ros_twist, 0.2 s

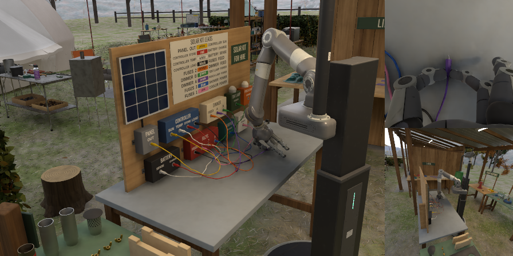R 427 -72 20, 2 -44 -90, -96 -26 10, 6, tips 0 -17 158, 30 105 171, 0 12 161, -30 112 168. Base. Camera -923 1365 851, 78 -53 -33, -57 -82 -4

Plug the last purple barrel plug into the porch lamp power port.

twist: {linear: {x: 0.045, y: -0.090, z: 0.117}, angular: {x: 0.02, y: -0.01, z: 0.07}}
gripper: {position: 0.000}
thumb: {thumb_x: 0.000, thumb_y: -0.012, thumb_z: 0.006}
index: {index_x: 0.000, index_y: -0.020, index_z: 0.011}
middle: {middle_x: 0.000, middle_y: 0.022, middle_z: 0.011}
ring: {ring_x: 0.000, ring_y: -0.005, ring_z: 0.003}
cmd_vel: {linear: {x: 0.000, y: 0.000}, angular: {z: 0.00}}
